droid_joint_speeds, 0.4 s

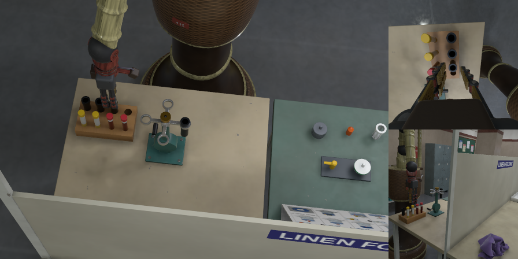R joints 8 23 43 91 1 23 61, 539 -66 133, 0 0 -100, -93 -36 0, 41. Torso joints 411. Camera 1308 532 1908, -40 -16 -90, -45 89 4

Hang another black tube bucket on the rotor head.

[0.00, 0.02, 0.00, -0.01, 0.00, -0.01, 0.00, 0.69, 0.000]
